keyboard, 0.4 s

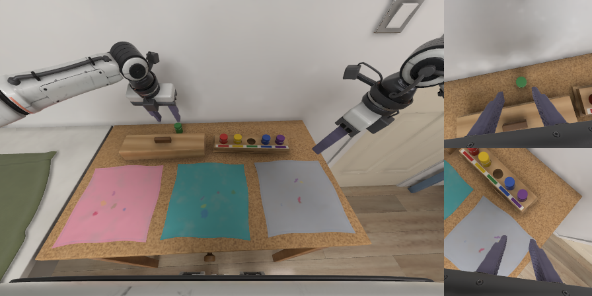R 310 358 312, -11 98 18, 82 -1 57, 49. L -203 384 471, 1 92 39, 100 0 -1, 62. Base. Head 0 50. Camera 1297, 0 77 64, 100 0 0

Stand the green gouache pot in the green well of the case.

L> d9 f32 w29 x11
